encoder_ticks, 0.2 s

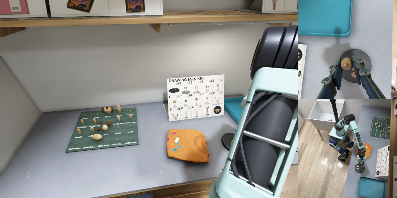R joints 19 31 -20 99 3 33 24, 494 -365 963, 18 -30 -94, -87 -49 0, 25. Torso joints 345. Base. Head 3 39. Camera 6 139 1493, 78 4 -63, 5 -100 0
2260,2397,1818,3179,2079,2422,2322,25,345,0,0,2048,2080,2491

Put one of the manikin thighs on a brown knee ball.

2270,2394,1824,3184,2084,2421,2313,0,345,0,0,2048,2082,2492
